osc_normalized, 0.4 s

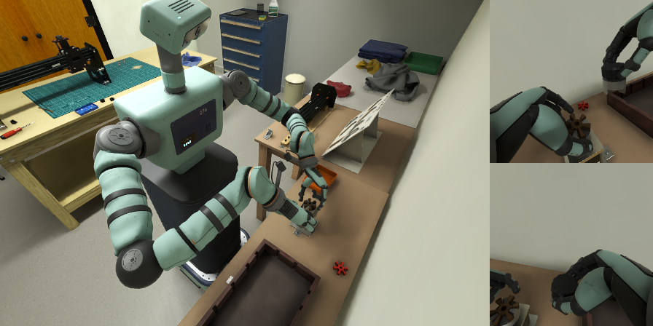R 518 -11 1026, 15 55 -82, 97 -26 0, 34, tips 14 15 104, 18 62 105, 4 61 105. L 497 87 971, 10 -58 -81, -99 2 -14, 33, tips 13 -8 104, 13 -70 105, 5 -37 62. Base. Camera 609 -384 1577, -45 56 -69, 79 62 -1

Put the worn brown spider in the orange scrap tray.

[-0.002, 0.001, 0.002, 0.000, 0.000, 0.000, 0.53, 0.000, 0.000, 0.000, -0.004, 0.012, 0.000, 0.000, 0.000, 0.000, 0.002, 0.005, -0.019, 0.000, 0.000, 0.000, 0.18, 0.000, 0.000, 0.000, 0.000, 0.000, 0.000, 0.000, 0.000, 0.000, 0.000, 0.000, 0.000]
